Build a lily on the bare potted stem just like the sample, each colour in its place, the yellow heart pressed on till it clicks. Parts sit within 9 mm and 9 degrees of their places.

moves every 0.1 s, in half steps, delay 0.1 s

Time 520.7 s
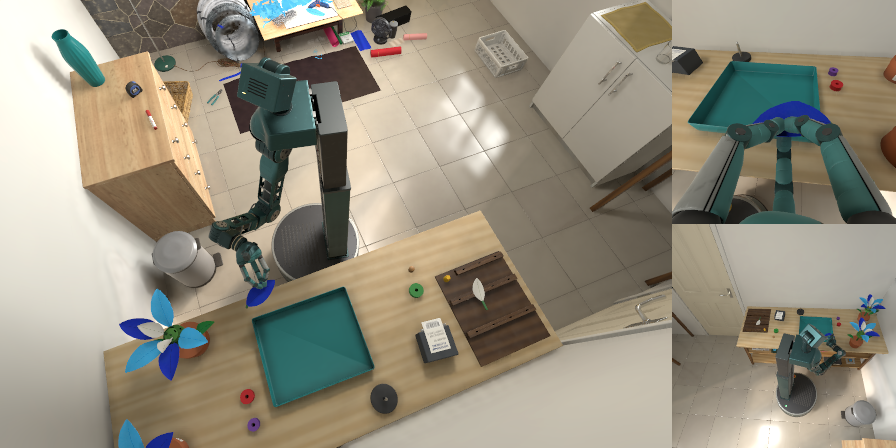C566 R419819326536546419412545486001t500493652i507504652m490506651e418839411

B556497458
B552497462
B547498466
B541498471
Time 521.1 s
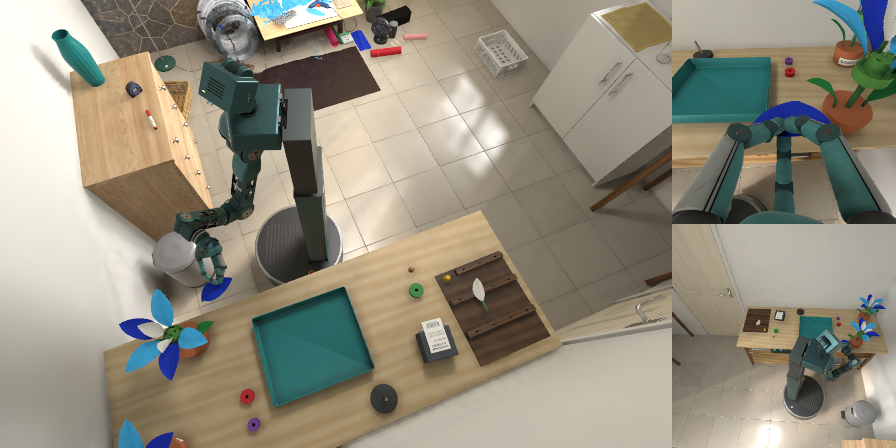C566 R383819330525546415411545498001t500493652i507504652m490506651e392839415

B536498475
B531499480
R504500499 B525499486
R504500499 B518499490
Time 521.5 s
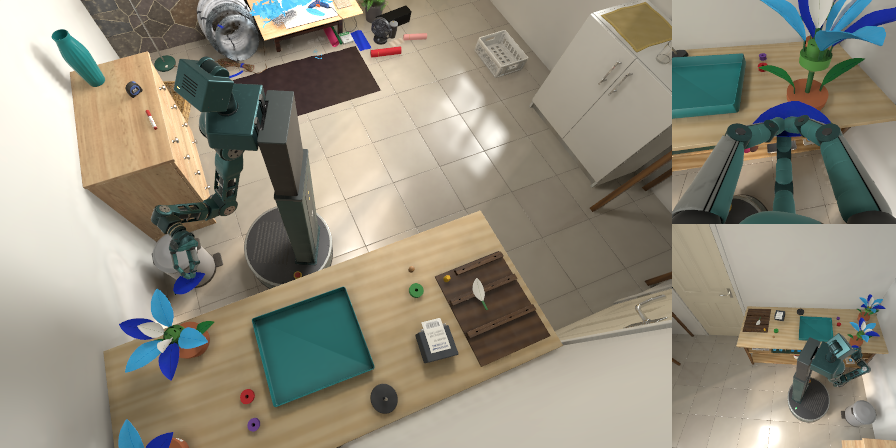C566 R361819335519546413411545504001t500493652i507504652m490506651e377839419

B512499493
hold
hold
hold
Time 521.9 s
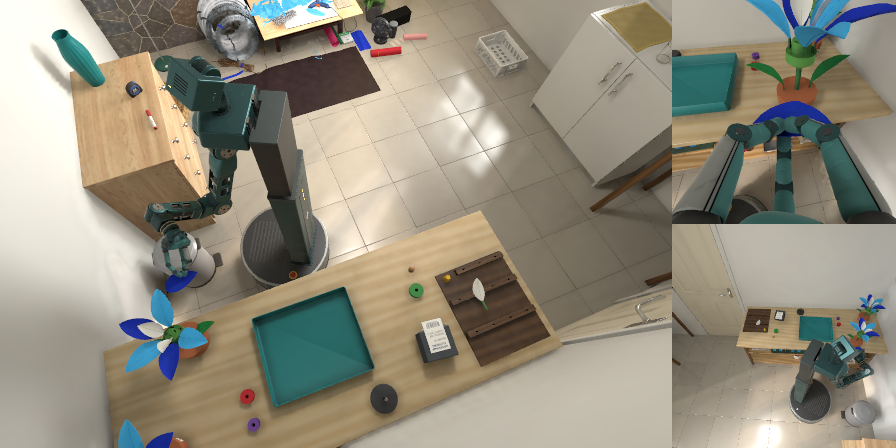C566 R358819336518546413411545505001t500493652i507504652m490506651e374839419

hold
hold
hold
hold
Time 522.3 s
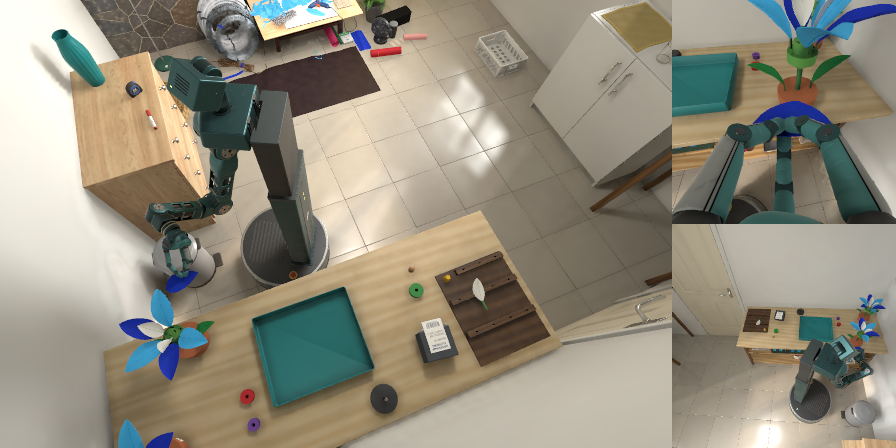C566 R358819336518546413411545505001t500493652i507504652m490506651e374839419

hold
R516486482500492492500 B500500500
R531470463502482482500
R544458447503474472500
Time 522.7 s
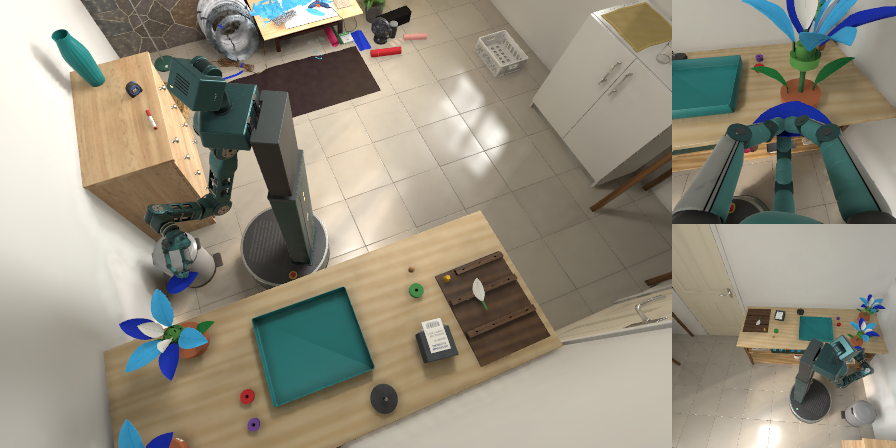C566 R361816333526545415413550500001t500493652i507504652m490506651e372838416

R552448439504470469500
R557440432503470472500i491495495m506497497
R554438429501474477500t500507496i490494494m507496496
R543442429498480483500t500506497i493496496m505497497
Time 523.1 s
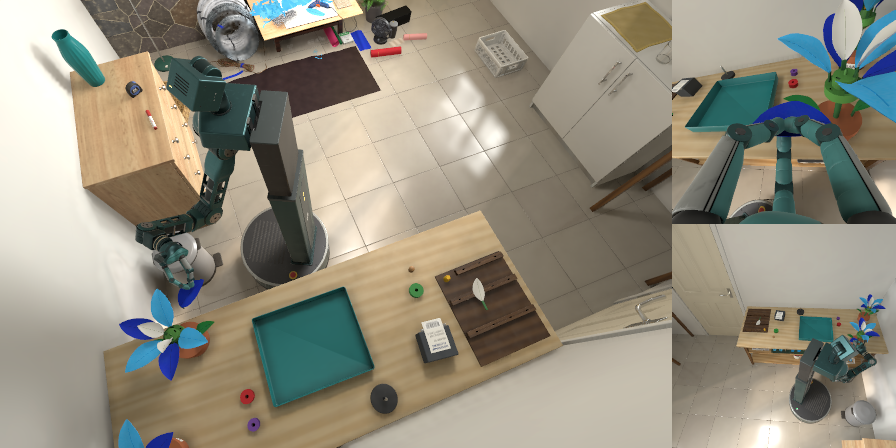C566 R373803319552539424427567485001t500493652i507504652m490506651e366829401

R526446431497486489500i492496495
R497452442496494493500t500507497i491495495m506496497
R474462456t500506497i493496496m505497498
R470484471
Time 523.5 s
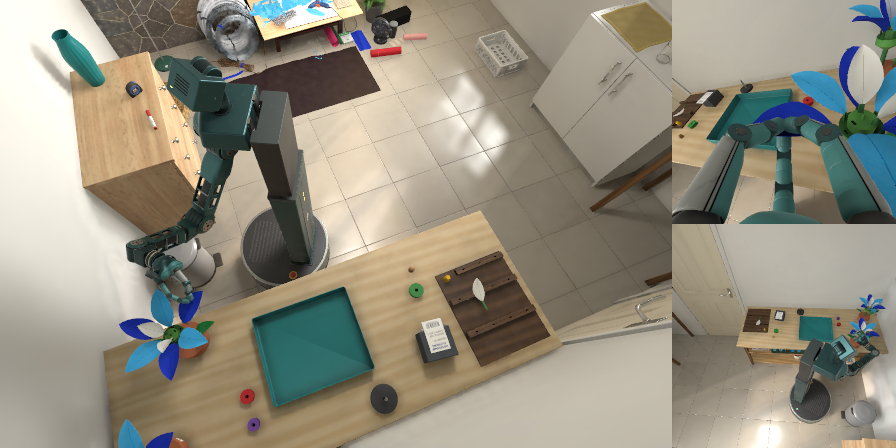C566 R374793306559534427433571479001t500494652i507504652m490506651e362820389

R478502485499500499500
R489508494
hold
R500500500499502501500
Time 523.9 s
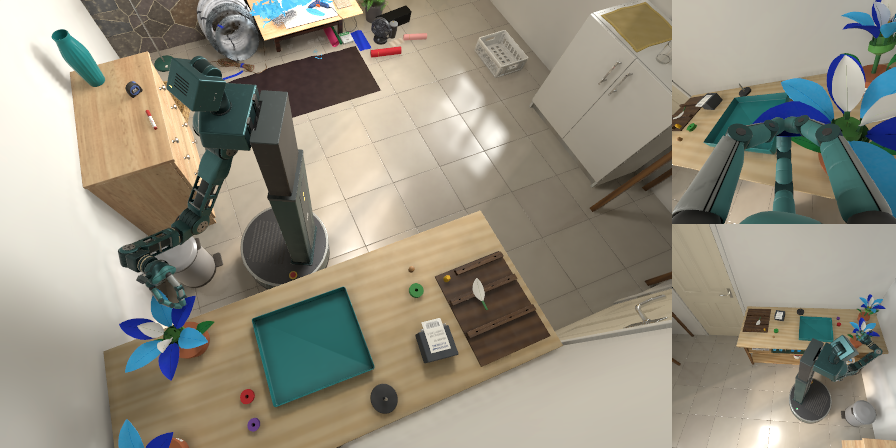C566 R371794304560534427433571478001t500494652i507504652m490506651e360818388

hold
hold
R496500501501498499500
R491500503501496499500
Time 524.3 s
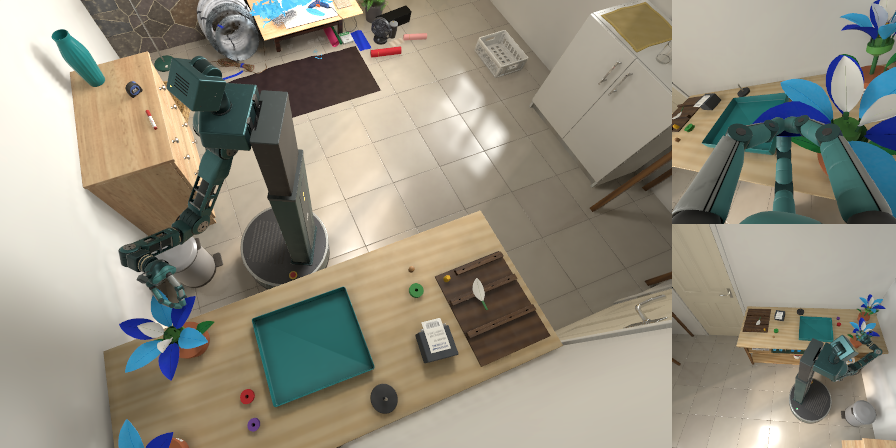C566 R371794304559534427433571478001t500494652i507504652m490506651e360818388

R494502503
R499506501
R500510500
R501510499
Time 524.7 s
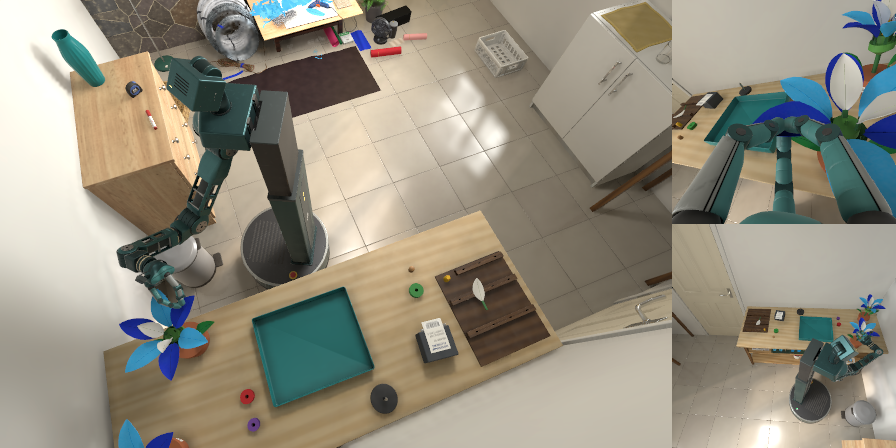C566 R370795304560534428433571477001t500494652i507504652m490506651e360818388

R501510499
R500508500
R499506501
hold
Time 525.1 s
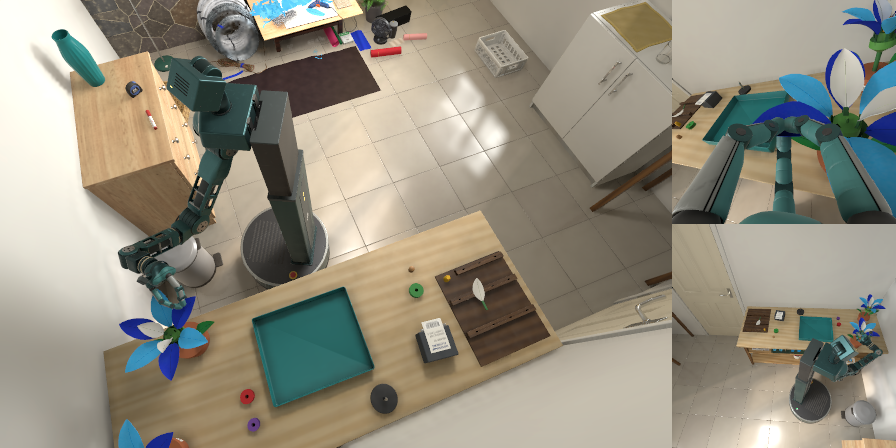C566 R370796304560534428433571478001t500494652i507504652m490506651e360818389

hold
hold
R500504500
R501508499501500499500
R501512499
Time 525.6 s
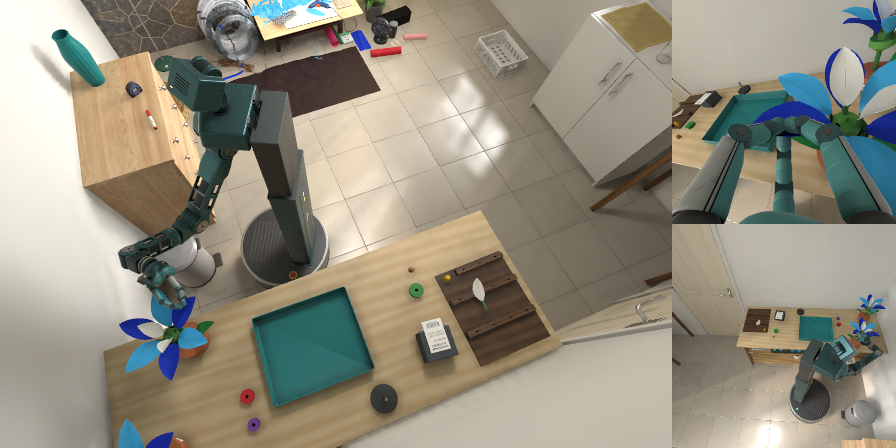C566 R370797304560534428434572478001t500494652i507504652m490506651e360818389

R501514501
R501512501
R500508500
R500504500
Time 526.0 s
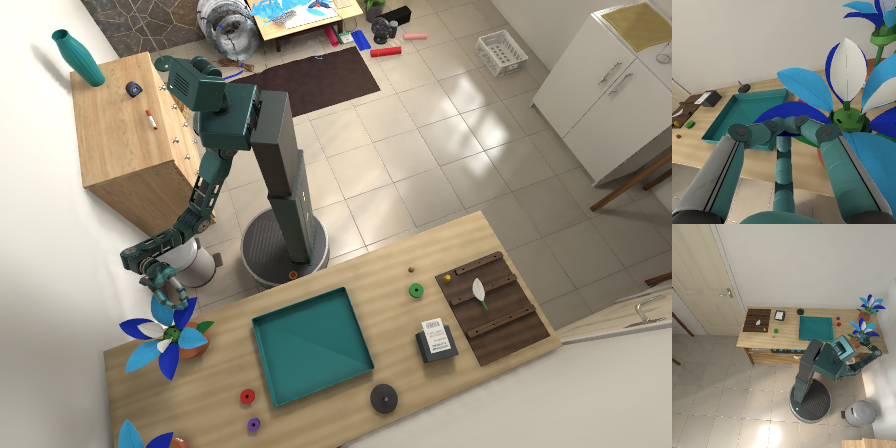C566 R371800304561534428434572478001t500494652i507504652m490506651e361819390

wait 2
Rt500504498i494497497m504498498
Rt500501499i498499499m501499499
Rt500499500i501500500m499500500
Rt500499500i501501500m499501500
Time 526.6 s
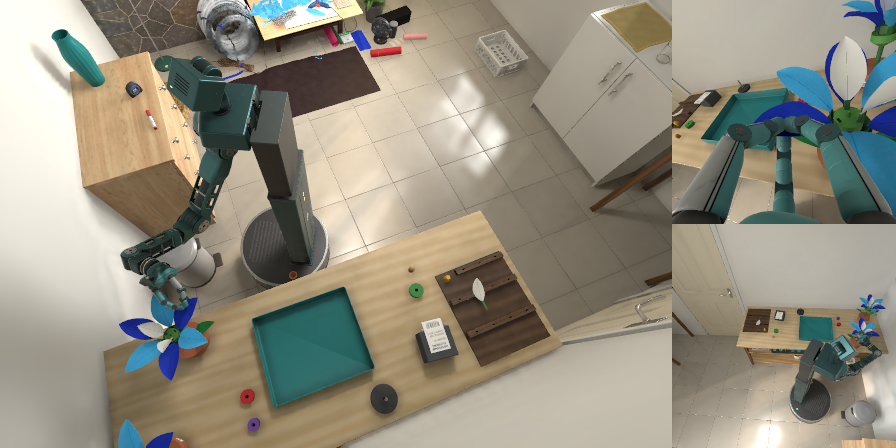C566 R371800304561534428434572478003t500492652i507504652m489506651e361819390

Rt500498500i502501500m498501500
Rt500498500i502501500m498501500
Rt500493500i505503500m495503500
Rt500487500i510506500m490506501
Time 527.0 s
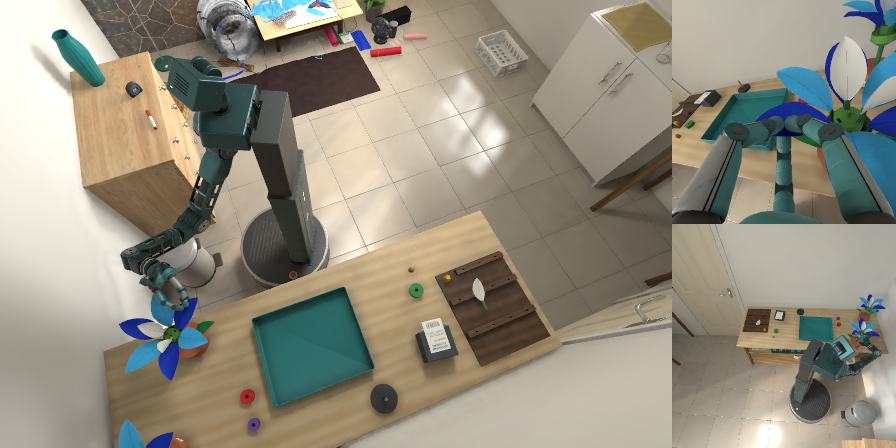C566 R371800304561534428434572478009t500489652i510506652m486508651e361819390

Rm492505501
Rm495503501
Rm500500501
Rm502499500
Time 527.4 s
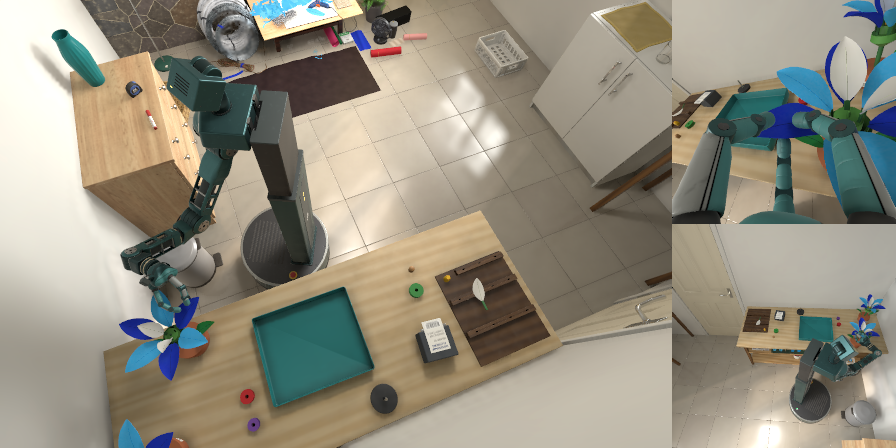C566 R371800304561534428434572478029t500478652i519511652m479512653e361819390

R497500503
R484492518
R472484535501500501500
R476486548506504503500
R487494553513508505500
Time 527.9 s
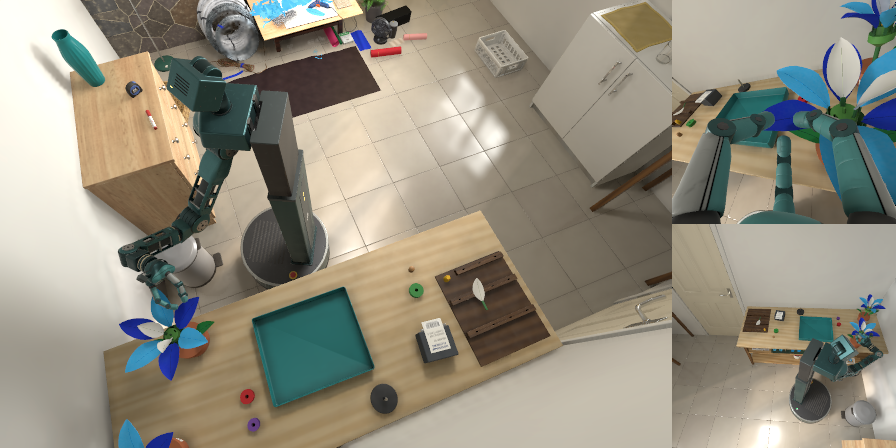C566 R367798309560535428433571479028t500478652i519511652m481511652e359820393

R507506551520512506500
R523514547522514506500
R530516546521516508500
R529516550518516508500
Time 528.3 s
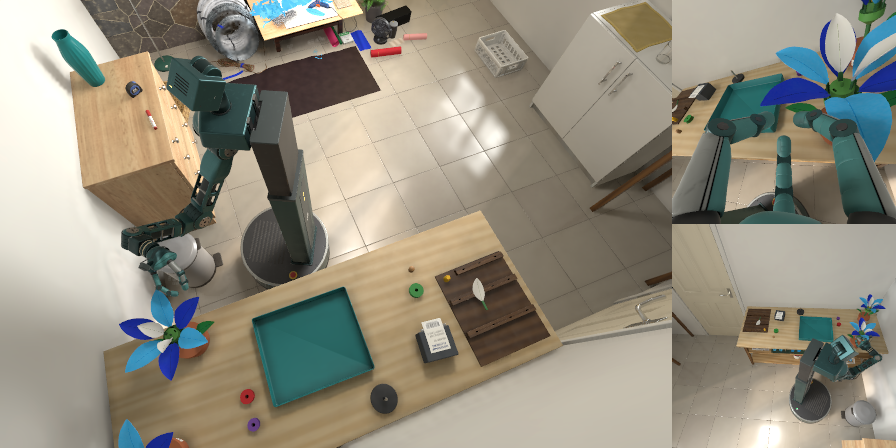C566 R369800320551548428429570496028t500478652i519511652m481511652e362827399

R524514549514514506500
R520514544513512505500
R519512537511508503500
R515508530508506503500
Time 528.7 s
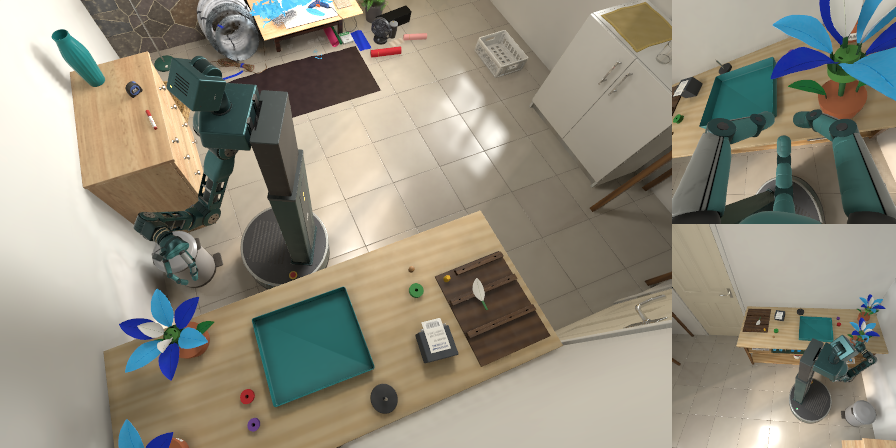C566 R373804330541557429426566511028t500478652i519511652m481511652e367832405

R508504517504504502500
R503502506
hold
hold
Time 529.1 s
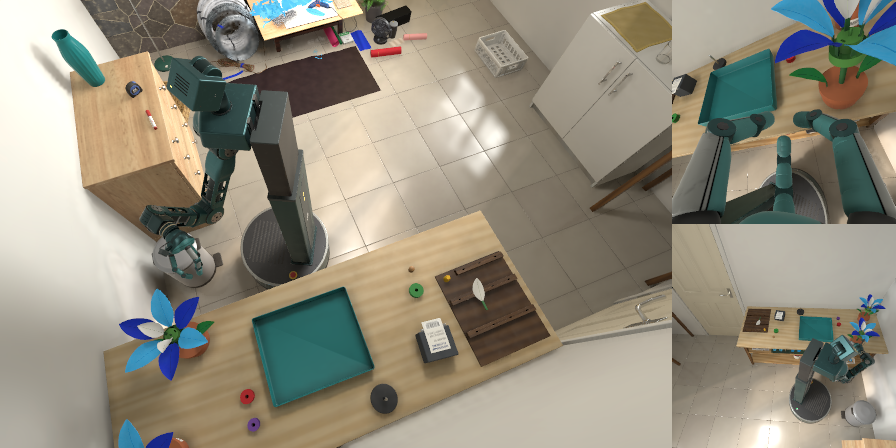C566 R375805333539560430426565514028t500478652i519511652m481511652e368833406

hold
R500490500e499490499
R500474500e500474500
R500460500e500460500
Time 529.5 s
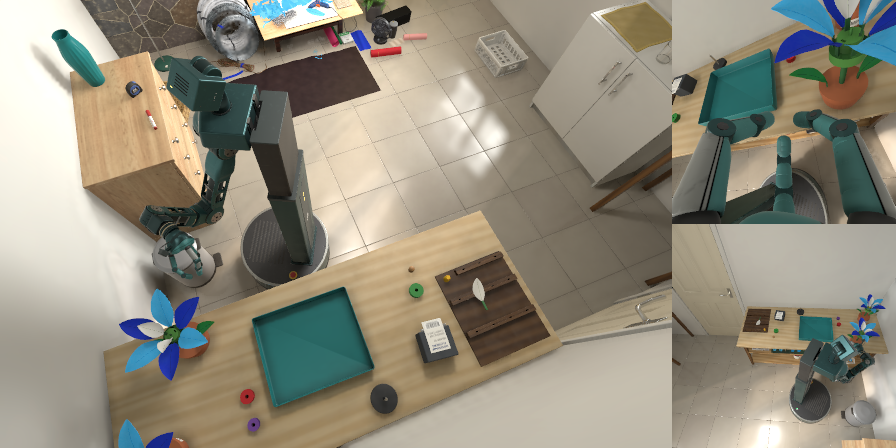C566 R375803333539560430426565514028t500478652i519511652m481511652e368830406

R500450500e497454497
R500446500e494452494
R500452500e497456497
R500460500e500460500
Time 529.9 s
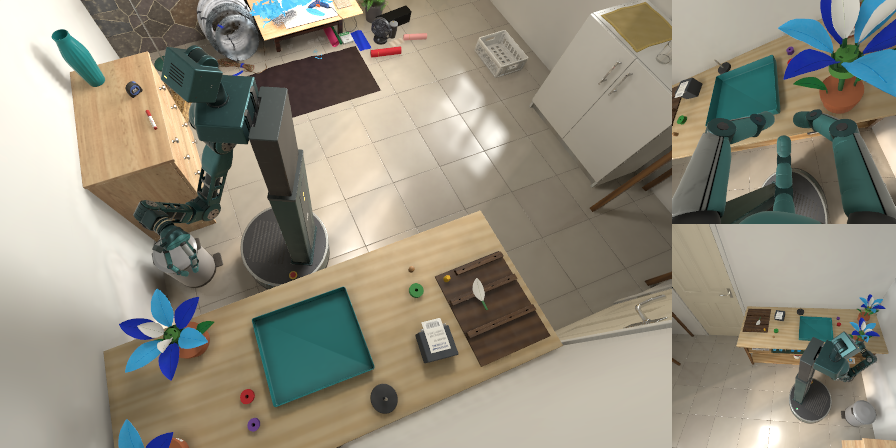C566 R375792333539560430426565514028t500478652i519511652m481511652e367820405

R500462500e501462501
R500468500e504464504
R500484500e507476507
hold
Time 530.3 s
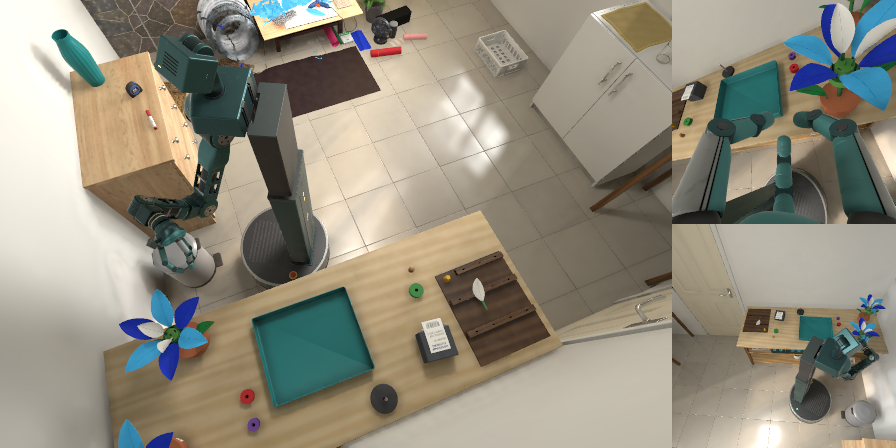C566 R375785333539560430426565514028t500478652i519511652m481511652e368813406

hold
hold
hold
hold
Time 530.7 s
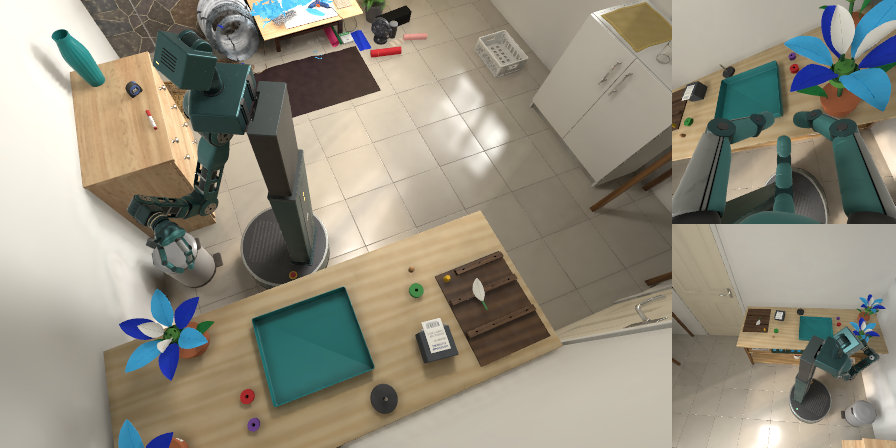C566 R375785333539560430426565514028t500478652i519511652m481511652e368813406

B497500504
B490500513
B480500524
R509498498 B471499535
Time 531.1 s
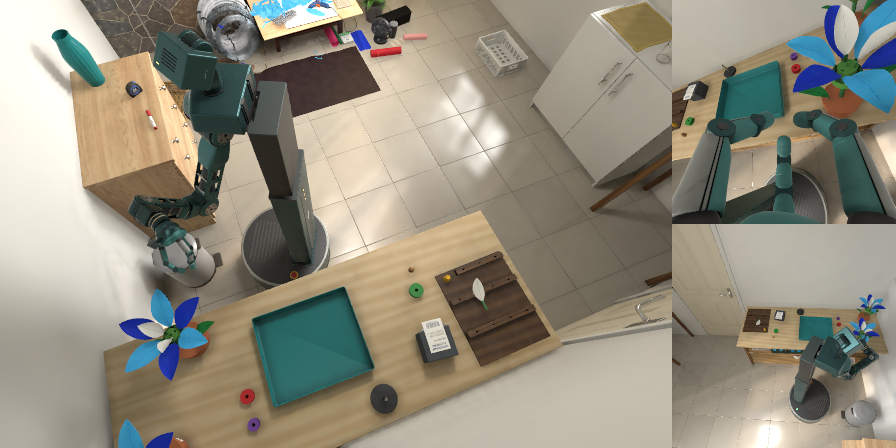C566 R379785332541559431426566512028t500478652i519511652m481511652e373813404

R511498498 B463499545
B456498553
B450497561
B445497568
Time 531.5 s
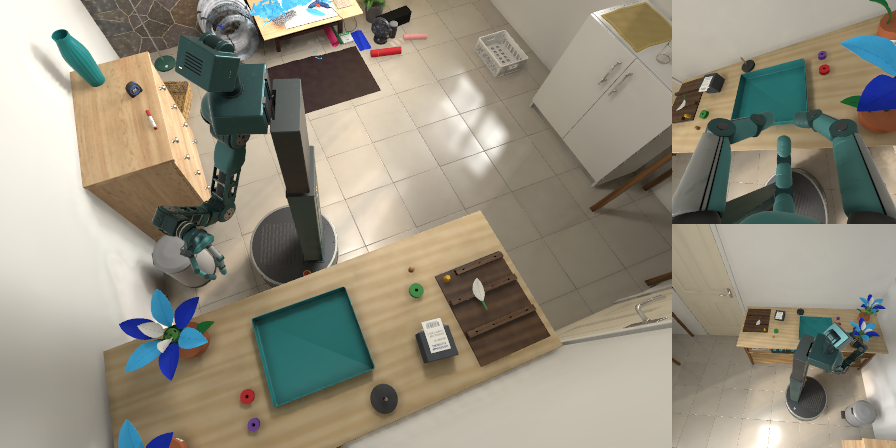C566 R412785326550560437424565501028t500478652i519511652m481511652e397813397

B441496572
R505498502 B438496576
B436495579
B436495579
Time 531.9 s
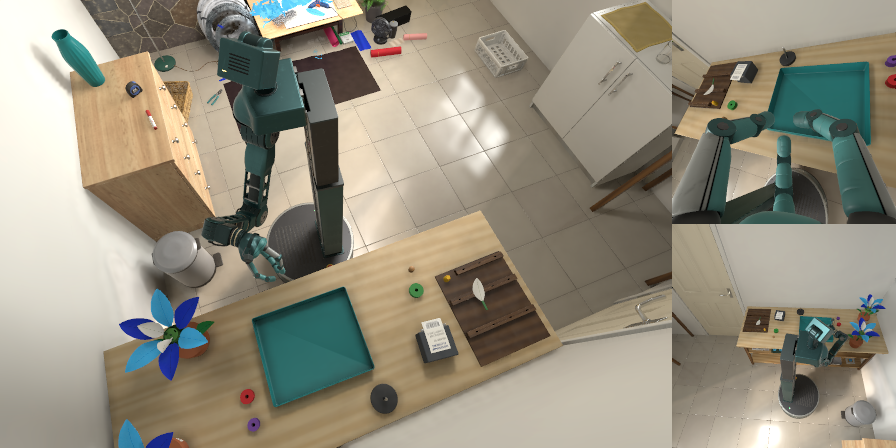C566 R463785328563560450426565485028t500478652i519511652m481511652e433813393

B436495578
B438495575
B441496572
B446496565
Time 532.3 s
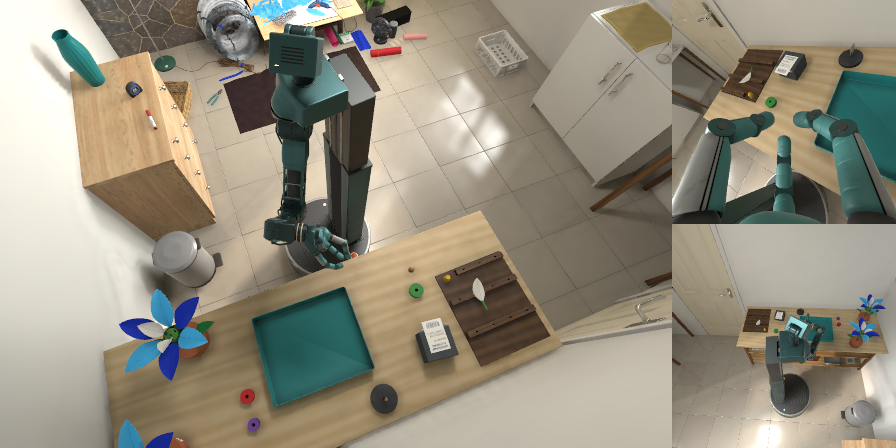C566 R515785342573560466431565468028t500478652i519511652m481511652e470813398

B452497559
R494500500 B459497551
B465498542
B473498531
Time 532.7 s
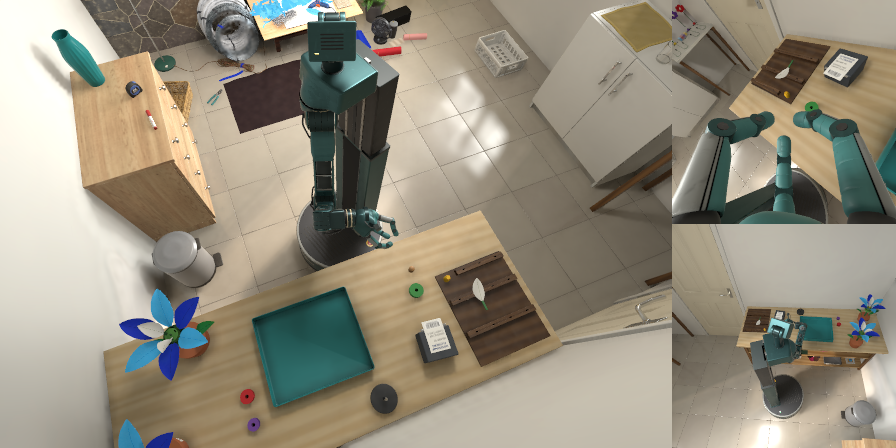C566 R550785360577560479438565456028t500478652i519511652m481511652e494813407

B482499520
B491499510
R492500495 B499499507
B506499513
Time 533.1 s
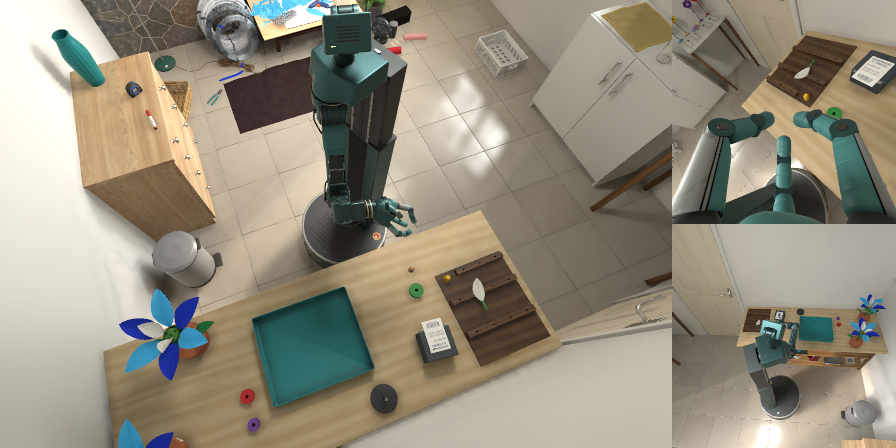C566 R560785367578560483440565453028t500478652i519511652m481511652e499813410

B511499524
R500500498 B515500537
B518500548
B523500557
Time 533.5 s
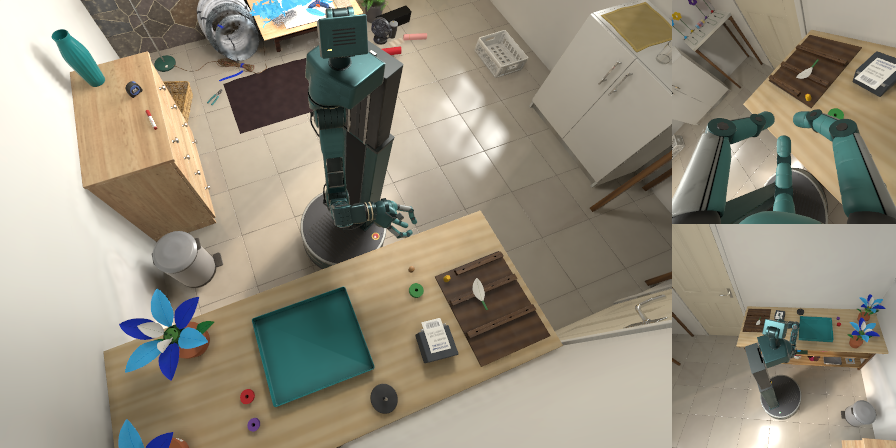C566 R562785367580560489444565449028t500478652i519511652m481511652e500813404

R500500500 B527501564
B530502574
R499502498 B532502580
R503502499 B535503583
